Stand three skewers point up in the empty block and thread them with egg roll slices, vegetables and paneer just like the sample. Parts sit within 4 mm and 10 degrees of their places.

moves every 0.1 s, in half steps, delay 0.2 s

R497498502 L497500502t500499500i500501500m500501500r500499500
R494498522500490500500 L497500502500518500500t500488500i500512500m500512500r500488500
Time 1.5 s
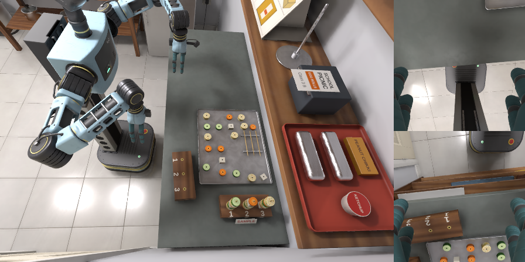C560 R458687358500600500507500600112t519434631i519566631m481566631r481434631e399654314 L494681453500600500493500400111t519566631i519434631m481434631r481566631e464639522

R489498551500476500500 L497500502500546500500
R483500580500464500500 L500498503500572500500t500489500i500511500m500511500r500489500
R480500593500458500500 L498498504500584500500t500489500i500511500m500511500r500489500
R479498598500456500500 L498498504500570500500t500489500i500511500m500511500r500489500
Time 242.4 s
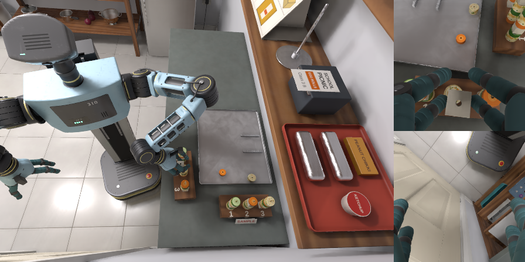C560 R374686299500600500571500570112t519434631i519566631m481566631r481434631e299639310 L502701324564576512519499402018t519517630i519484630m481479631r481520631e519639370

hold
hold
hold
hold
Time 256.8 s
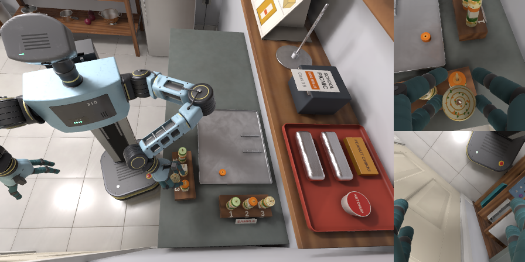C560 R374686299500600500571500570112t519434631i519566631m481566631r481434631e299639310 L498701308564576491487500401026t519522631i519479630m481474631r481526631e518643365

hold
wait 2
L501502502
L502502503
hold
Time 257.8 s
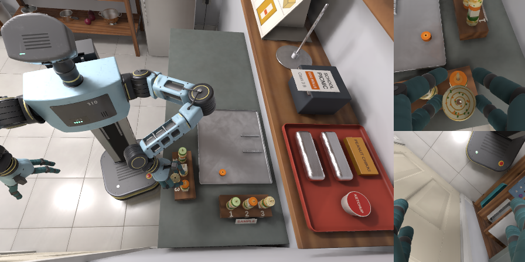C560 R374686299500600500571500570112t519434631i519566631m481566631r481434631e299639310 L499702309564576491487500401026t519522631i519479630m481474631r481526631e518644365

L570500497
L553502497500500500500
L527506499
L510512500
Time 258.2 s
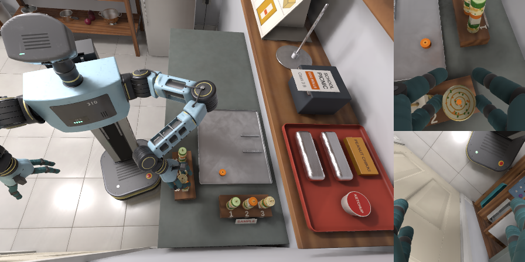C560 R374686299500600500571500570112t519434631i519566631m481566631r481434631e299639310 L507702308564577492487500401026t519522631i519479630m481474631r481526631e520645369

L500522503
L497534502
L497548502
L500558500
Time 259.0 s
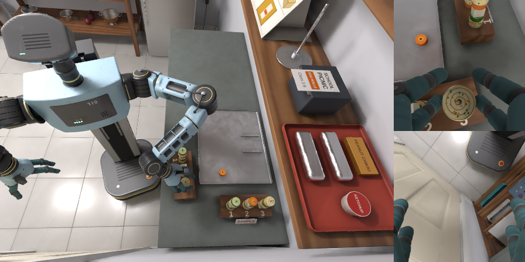C560 R374686299500600500571500570112t519434631i519566631m481566631r481434631e299639310 L510714307564576492487500401026t519522631i519479630m481474631r481526631e521649369

hold
hold
hold
Lt500501500
Lt500504500i500496501m500501500r500499500
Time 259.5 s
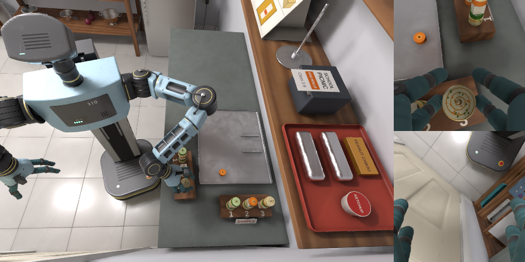C560 R374686299500600500571500570112t519434631i519566631m481566631r481434631e299639310 L510715307564576492487500401026t519522631i519479630m481474631r481526631e521650368

Lt500511500i500489501m500494500r500507500
Lt500515500i500484501m500489500r500512500
Li500486501m500488500r500512500
Lm500492500r500508500
hold
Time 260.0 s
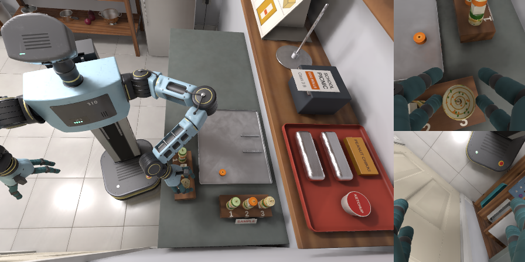C560 R374686299500600500571500570112t519434631i519566631m481566631r481434631e299639310 L510715307564576492487500401044t519531631i519471631m481470631r481530631e521650368

hold
hold
L500492503
L501480502
L513450500
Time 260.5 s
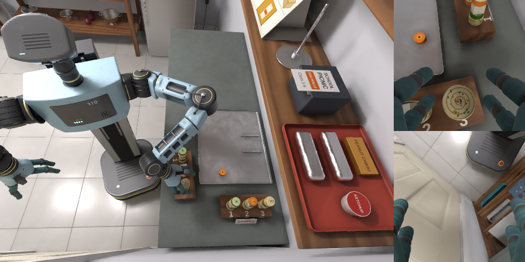C560 R374686299500600500571500570112t519434631i519566631m481566631r481434631e299639310 L510715307564576492487500401059t519538631i519462631m481462631r481538631e521650368

L530428503500498500500
L560436517500492500500e514478552
L587470535500484500500
L599516548500476500500
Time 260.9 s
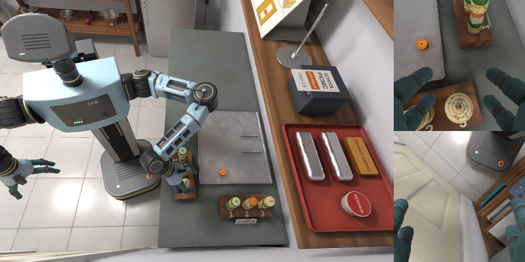C560 R374686299500600501571500570112t519434631i519566631m481566631r481434631e299639310 L512707307564577492488500401059t519538631i519462631m481462631r481538631e522648371

L598550554500468500500
L594574554500462500500
L590584552500458497500
L585588553500456497500
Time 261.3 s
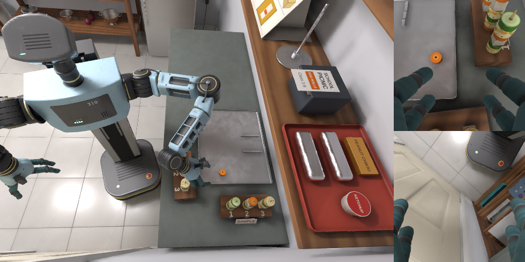C560 R374686300500600500571500570112t519434631i519566631m481566631r481434631e299639310 L529709315564577501502500400059t519538631i519462631m481462631r481538631e525649381

L584590552500456497500
L583590553499456498500
L583590550499460498500e501528494
L575584546499466498500
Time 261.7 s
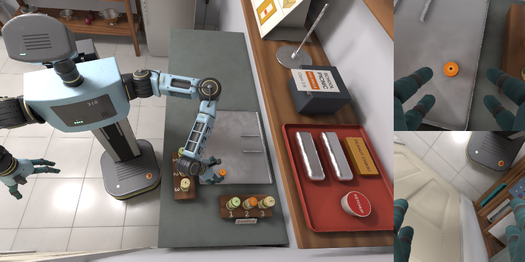C560 R374686299500600500571500570112t519434631i519566631m481566631r481434631e299639310 L543724324562577518527501404059t519538631i519462631m481462631r481538631e526655384

L565572539500472500500
Re502498499 L541546527e500526497
hold
L504506505499498498500
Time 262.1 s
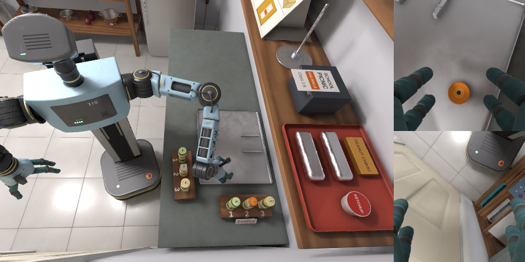C560 R374686299500600500571500570112t519434631i519566631m481566631r481434631e299639310 L556738332557576530546501411059t519538631i519462631m481462631r481538631e526660383

hold
hold
hold
hold
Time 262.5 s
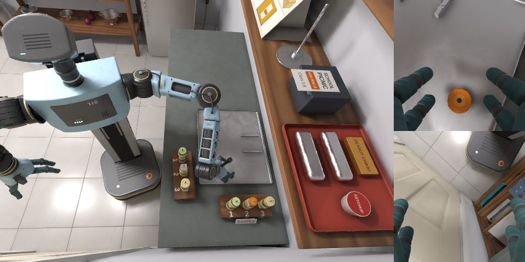C560 R374686300500600500571500570112t519434631i519566631m481566631r481434631e299639310 L558740333557576531548500412059t519538631i519462631m481462631r481538631e527662383

L500526503t500494500i500506500m500506500r500494500
L501548504t500488500i500512500m500512500r500488500
L501548504t500488500i500512500m500512500r500488500
Lt500488500i500512500m500512500r500488500
Lt500499500i500503499m500502499r500497499
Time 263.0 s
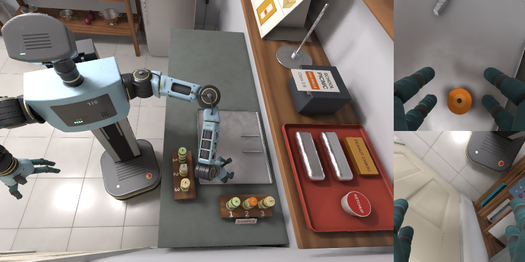C560 R374686300500600500571500570112t519434631i519566631m481566631r481434631e299639310 L558744333557576531548500412050t519533631i519466631m481466631r481534631e526664382

Lt500497500i500506499m500506499r500494499
Lt500496500i500505500m500505500r500494500
Lt500496500m500504500r500495500
Lt499500500i500501500m500501500r500499500
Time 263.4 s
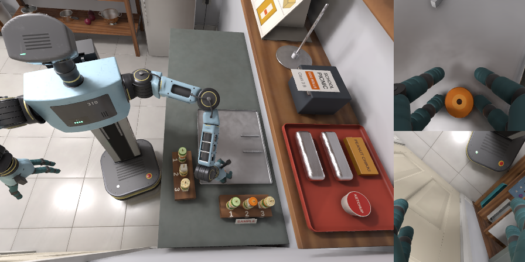C560 R374686299500600500571500570112t519434631i519566631m481566631r481434631e299639310 L558747333557576531548500412033t519525631i519476631m481475631r481525631e526665381

Lt500499499i500503498m500505498r500495498
L498482501
L498454501i500502499m500505499
L498418501500504500500i500501500
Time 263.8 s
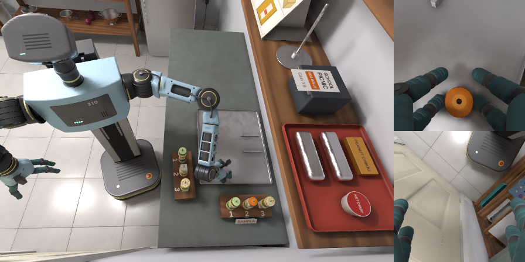C560 R374686299500600500571500570112t519434631i519566631m481566631r481434631e299639310 L558747333557576531548500412025t518522631i519480631m481476631r481524631e526665381

L498390501500510500500
L498372501500514500500
L497362502500518500500
L484364502500520500500
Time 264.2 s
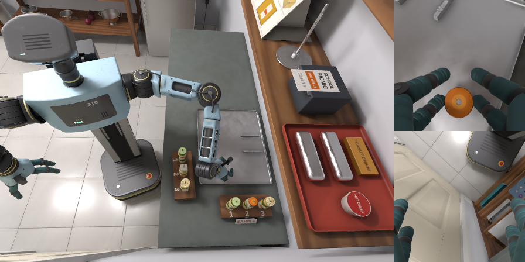C560 R374686299500600501571500570112t519434631i519566631m481566631r481434631e299639310 L558736333557577529546500411022t519520630i519482630m481476631r481523631e527661386

L463370498502522499500
L434392495502522499500e498476521
L401422492502522499500e498478501
L377452490502522499500e498480484
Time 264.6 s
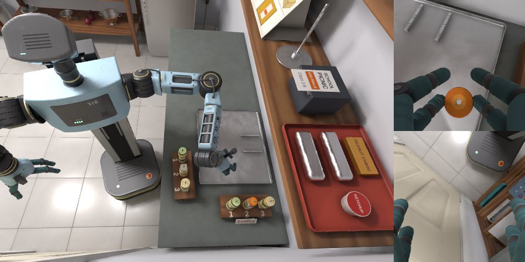C560 R374686300500600501571500570112t519434631i519566631m481566631r481434631e299639310 L556714332560577522535499406021t519520630i519482630m481476631r481523631e527657395

L364474490502524499500e498482471
L360486491501524502500e496480458
L360494491501522502500
L360498491501522502500
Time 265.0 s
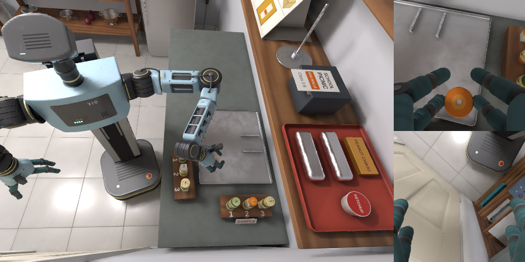C560 R374686299500600501571500570112t519434631i519566631m481566631r481434631e299639310 L537703330563576514522499402021t519520630i519482630m481476631r481523631e527654395

L359500489501520502500e479458413
L364500490501518502500e469442406
L377500493501516502500e457428407
L406500496e459438426
